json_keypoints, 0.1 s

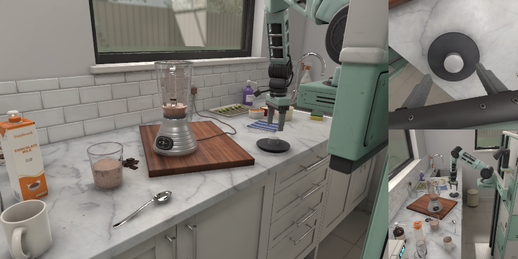R 595 -419 102, 0 0 -100, 87 -50 0, 82. Camera 23 506 422, 72 -62 -31, -65 -76 0
{"arm": {"points": [595.1, -418.4, 222.3, 550.3, -393.3, 102.4, 639.1, -444.4, 102.3]}}

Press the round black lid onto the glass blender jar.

{"arm": {"points": [594.5, -421.0, 187.1, 557.5, -399.5, 67.0, 632.4, -442.5, 67.3]}}
